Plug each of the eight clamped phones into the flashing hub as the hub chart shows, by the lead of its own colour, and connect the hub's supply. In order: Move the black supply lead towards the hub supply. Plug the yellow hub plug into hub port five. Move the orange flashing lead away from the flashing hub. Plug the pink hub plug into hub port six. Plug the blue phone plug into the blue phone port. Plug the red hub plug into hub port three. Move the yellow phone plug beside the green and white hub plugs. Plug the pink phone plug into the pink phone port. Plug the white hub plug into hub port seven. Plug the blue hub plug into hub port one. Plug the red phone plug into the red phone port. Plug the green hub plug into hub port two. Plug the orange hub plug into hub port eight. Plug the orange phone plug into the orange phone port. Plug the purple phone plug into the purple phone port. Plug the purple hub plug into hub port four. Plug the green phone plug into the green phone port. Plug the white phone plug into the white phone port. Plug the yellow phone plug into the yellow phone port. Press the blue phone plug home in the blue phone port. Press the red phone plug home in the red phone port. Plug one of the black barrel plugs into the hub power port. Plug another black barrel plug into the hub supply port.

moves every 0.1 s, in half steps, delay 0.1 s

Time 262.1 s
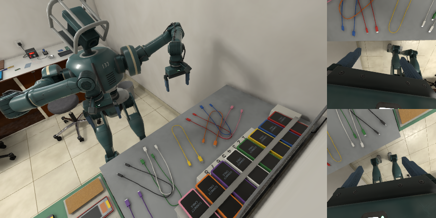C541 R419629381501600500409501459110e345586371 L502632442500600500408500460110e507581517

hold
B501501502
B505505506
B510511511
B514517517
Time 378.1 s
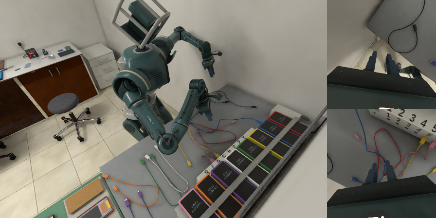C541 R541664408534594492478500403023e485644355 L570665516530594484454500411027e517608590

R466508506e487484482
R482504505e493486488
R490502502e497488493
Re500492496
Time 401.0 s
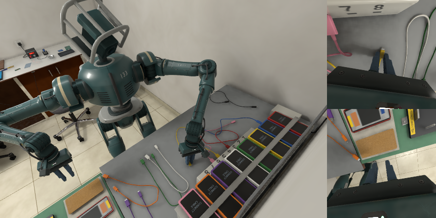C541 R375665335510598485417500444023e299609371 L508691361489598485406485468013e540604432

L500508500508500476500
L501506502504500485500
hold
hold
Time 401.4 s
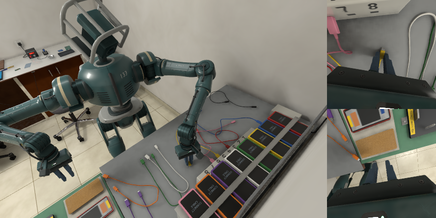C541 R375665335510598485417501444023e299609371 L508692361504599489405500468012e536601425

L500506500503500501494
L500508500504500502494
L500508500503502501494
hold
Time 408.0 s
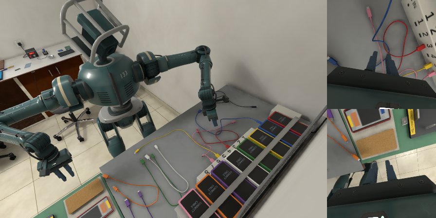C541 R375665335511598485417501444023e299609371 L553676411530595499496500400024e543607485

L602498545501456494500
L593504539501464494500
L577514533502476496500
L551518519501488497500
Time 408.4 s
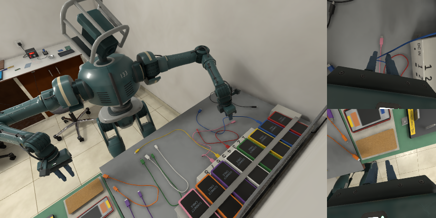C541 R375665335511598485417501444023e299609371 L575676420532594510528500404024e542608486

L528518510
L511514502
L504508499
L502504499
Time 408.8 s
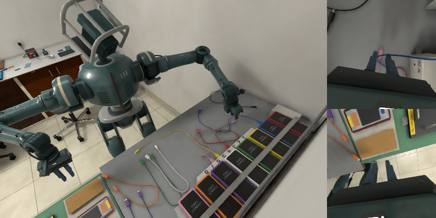C541 R375665335510598485417501444023e299609371 L582680423532594512534500406024e542608485

hold
hold
L500522500500498500494
L501544502
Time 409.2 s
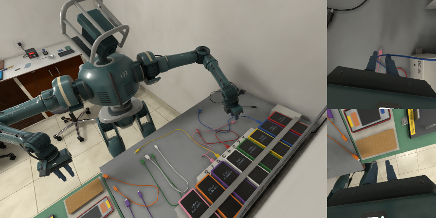C541 R375665335510598485417501444023e299609371 L583680423532594512533500406024e542608485

L501548502500498500500
L501540502
L500524500500498500500
hold
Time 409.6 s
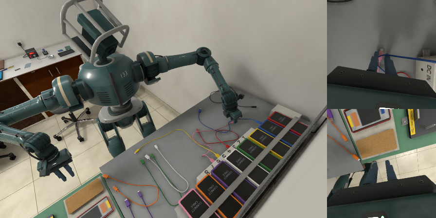C541 R375665335510598485417501444023e299609371 L583689423532594512535500406018e543609482

hold
hold
L498508501
L498514501500500500491
L498514501500500500491
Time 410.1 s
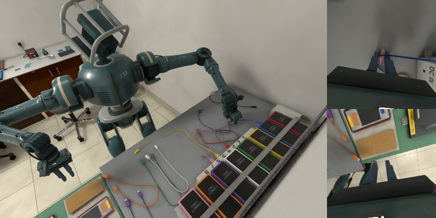C541 R375665335511598485417501444023e299609371 L583691423532594512536500407019e544609481

L498514501498500501491
L501514497498500501493
L501512497498500501493
L501514497498500501494
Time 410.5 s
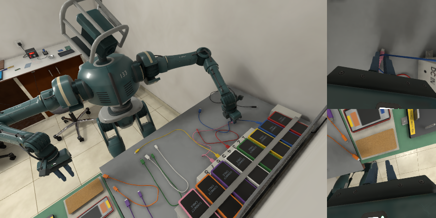C541 R375665335511598485417501444023e299609371 L583691423533594513536500407012e544609481

hold
hold
hold
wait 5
L500508500498500501512
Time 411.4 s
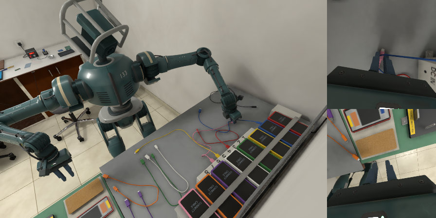C541 R375665335511598485417501444023e299609371 L583691423533594513536501407012e544609481

L500500500
L498488504
L496474508
L496470501
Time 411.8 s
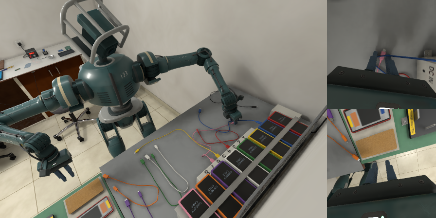C541 R375665335510598486417501444023e299609371 L583689423532594513536500407024e543609483

L497476495
L498484494
L498492497
L499496498
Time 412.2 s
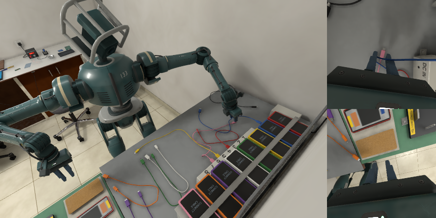C541 R375665335510598485417501444023e299609371 L582684423532594512536500407024e543609484

hold
hold
hold
L486498493
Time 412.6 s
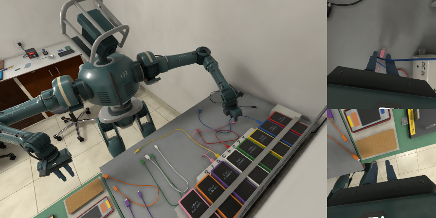C541 R375665335510598485417501444023e299609371 L582684422532594512536500407024e543609484

L470496487
L456492481
L451492480
L447492478
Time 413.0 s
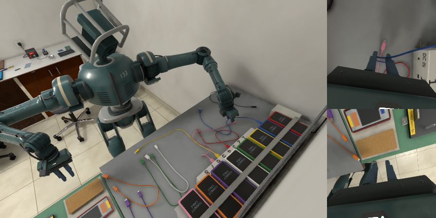C541 R375665335510598485417500444023e299609371 L575683419532594512536500407024e543609483

L448492477
L455492479
L466494484
L480496492
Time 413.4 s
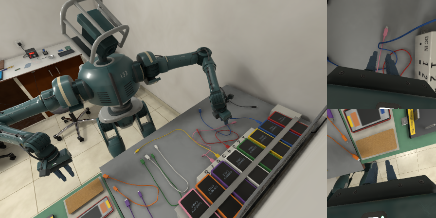C541 R375665335510598486417501444023e299609371 L565681415532594512536500407024e544608481

hold
hold
hold
L497516499498498501492
L494530499498496501500e504498488
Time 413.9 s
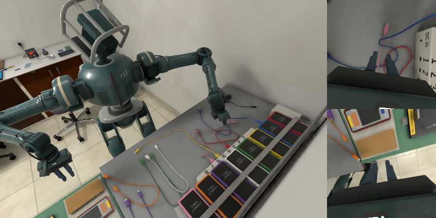C541 R375665335510598485417501444023e299609371 L563681414532594512536500407023e544608480

L493542500501496502500e504500485
L496544501500496500500e505504482
L498536501500496500500e503504486
L499520498
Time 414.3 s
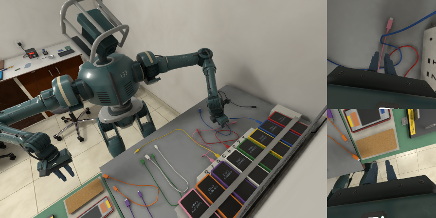C541 R375665335510598486417501444023e299609371 L562690414531594513539500408016e545609476

L497512499
L500504500
hold
L501502502500500500484
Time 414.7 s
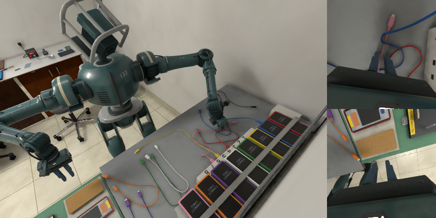C541 R375665335511598485417501444023e299609371 L562691414531594513540500408016e545609476

hold
hold
hold
hold
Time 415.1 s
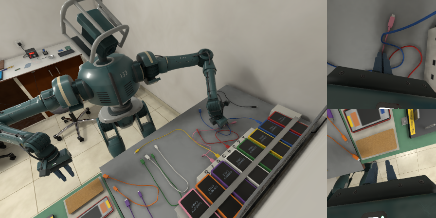C541 R375665335510598486417501444023e299609371 L562691414531594513540500408002e545609476

hold
L493498514500502500500
L485492532500508500500
L479488540500528500500
L478488543500546500500
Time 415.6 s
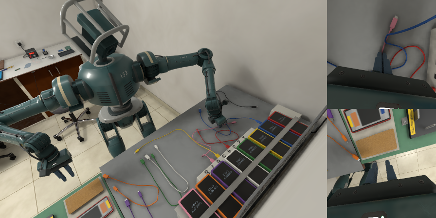C541 R375665335510598486417501444023e299609371 L560691418532594513537500407002e544609480

L480494542500558500500
L482496538501562502500
L482498538503564501500e456510582
L482498538500564500500
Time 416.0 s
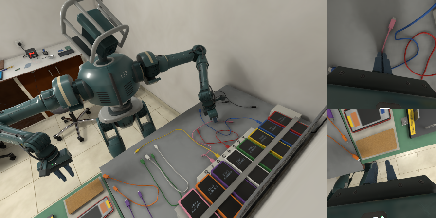C541 R375665335511598486417501444023e299609371 L556689426534594499498500400002e538610497

L481500537500564500500
L481502539500562500500
L479506545500554500500
L479506548501542502500e446494553
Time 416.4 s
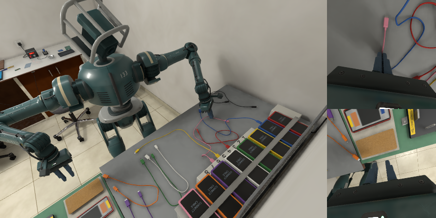C541 R375665335510598486417501444023e299609371 L552689434530594483453500412002e526611514

L480506542503526501500
L485506532502510499522
L491504518
hold
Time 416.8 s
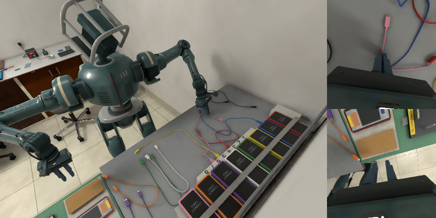C541 R375665335510598485417501444023e299609371 L548690443526594478435500424008e517609523

hold
L501498497
L502476496
L511452491
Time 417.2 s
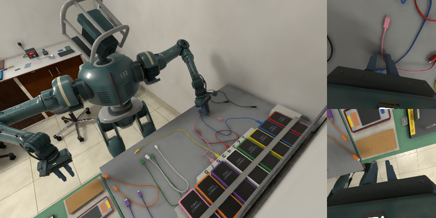C541 R375665335510598485417500444023e299609371 L547689443526594478436500424024e516609523

L531454475
L552468456498500501500e538510467
L561484447e549512455
L559492451e547506455
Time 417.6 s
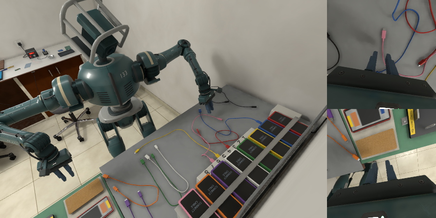C541 R375665335511598485417501444023e299609371 L553681438526594478435500424024e519609520

L542496465
L526498478
L514500488
L507500493
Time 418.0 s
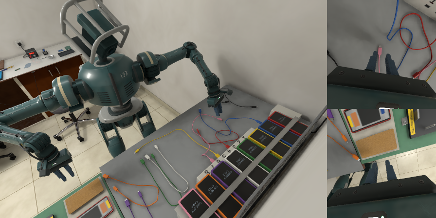C541 R375665335510598485417501444023e299609371 L563680431526594478436500424024e527610513

hold
hold
hold
L502520503502492499500
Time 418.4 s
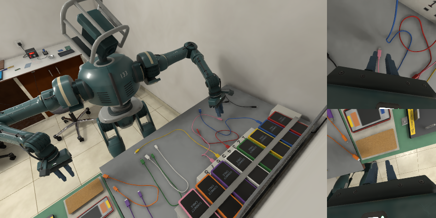C541 R375665335510598485417501444023e299609371 L564680430526594478435500424024e528610512

L503542505502484499500
L505548504500484500500
L502540503500490500500
L501522502
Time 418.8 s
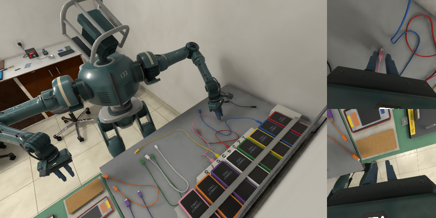C541 R375665335510598486417501444023e299609371 L565688430528594481443500418024e530610509

L500508500500498500500
hold
hold
L497506499
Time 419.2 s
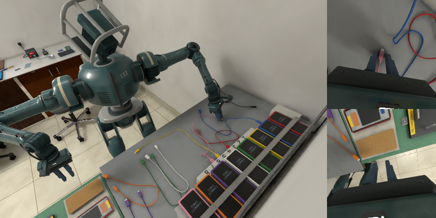C541 R375665335510598485417501444023e299609371 L565690430528594481444500417024e531610508

L497510499499502498476
L500508500
hold
hold
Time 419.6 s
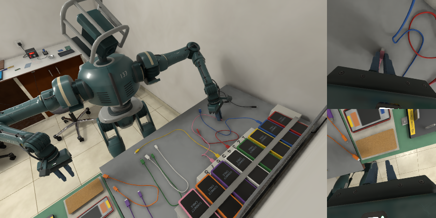C541 R375665335511598485417501444023e299609371 L564691430529594480443500418012e531610508

hold
hold
L500480500
L494454494
L475434466500502500500
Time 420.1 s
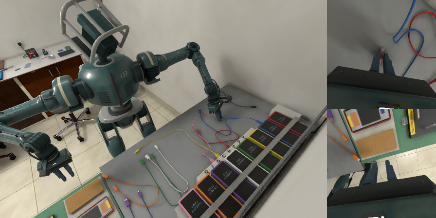C541 R375665335510598486417501444023e299609371 L564690430529594481444500417011e531610508

L454430437500506500500
L435448413500508500500
L426470400500508500500
L422482393500508500500
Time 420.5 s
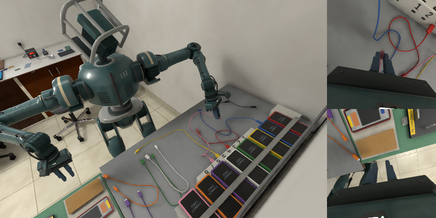C541 R375665335510598485417500444023e299609371 L553676416528594479440500420011e537609499

L421484392499510503500
Re502500499 L419484393498510501500e537488379
L420484394500512500500
L422482393500512500500
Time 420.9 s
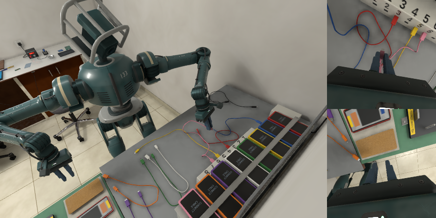C541 R375665335510598485417500444023e299609371 L538673396526594478436500424011e544608480

L420486394499512503500
L420484394498512501500
L419484396498510501500e479488370
L419484396500510500500e469482377
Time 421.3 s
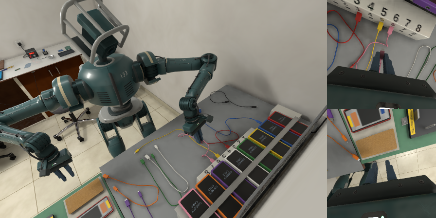C541 R375665335510598485417500444023e299609371 L519669371524594476428500430011e544605444

Re500502500 L420484394500512500500
L420482394500510500500
L420480394498510501500
L421488396498508501500
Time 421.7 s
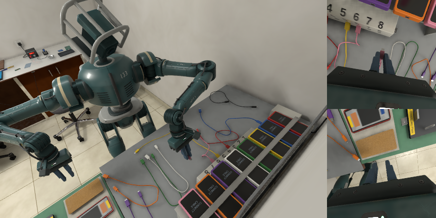C541 R375665335510598485417500444023e299609371 L504666351522594475424501435011e536602424

L427488394497508499500
L455496400497506499500
L487506412498504501500
L509510441498502501500
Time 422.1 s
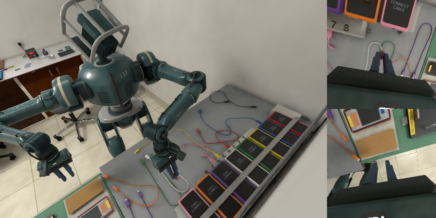C541 R375665335510598485417500444023e299609371 L490664329521594473421501439011e521604405

L517506467
L516502484
L511500491
hold
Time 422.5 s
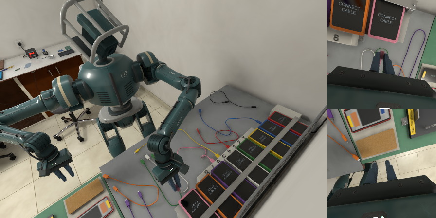C541 R375665335510598485417500444023e299609371 L491665320520594473420500440011e516606401

hold
hold
L503500501
L507500500499500498500
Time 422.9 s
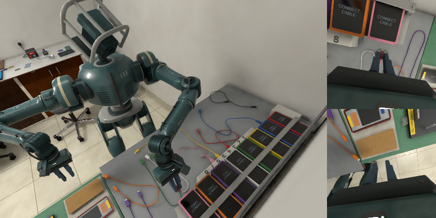C541 R375665335510598485417501444023e299609371 L492665319520594473420500440011e516606400

L513498501
L512498499
L509498496
L507500493
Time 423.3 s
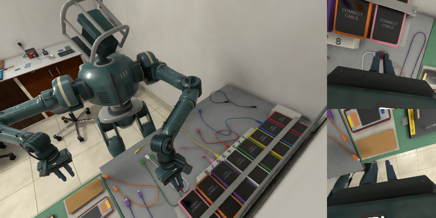C541 R375665335510598485417501444023e299609371 L494664319521594472420500440011e517606401

L508500490
L508500490
L506500491
L506500491499500498500
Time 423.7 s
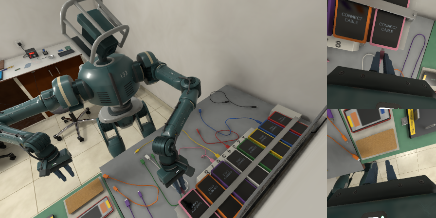C541 R375665335510598485417500444023e299609371 L496664317521594472420500440011e516606400

L508500490
L510500486
L513500484
L515500483
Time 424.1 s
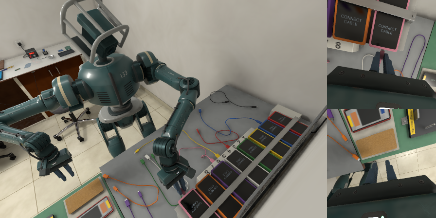C541 R375665336511598485417500444023e299609371 L496664316521594473420501440011e515606400

L516500480
L513500484
L511500488
L507500493
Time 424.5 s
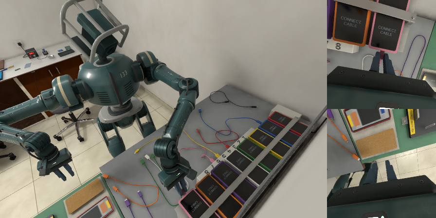C541 R375665336511598485417501444023e299609371 L497664315521594474420501440011e514607399

L505500497e507490507
L503500498
hold
hold
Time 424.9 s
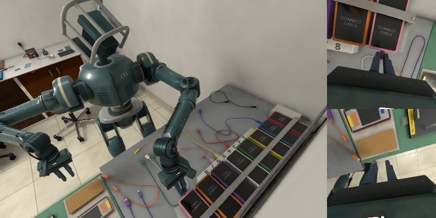C541 R375665335510598485417500444023e299610371 L497664315521594472420500440011e515606400

hold
L500500500500500500500
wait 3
L500500500500500500517
hold
hold
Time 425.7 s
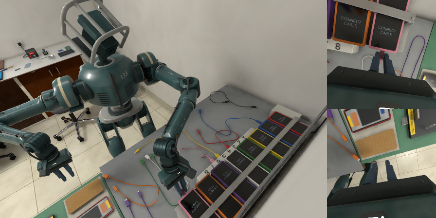C541 R375665335510598485417501444023e299610371 L497665316521594472420500440022e515606400

hold
L498494501
L496476508
L486460519500504500500
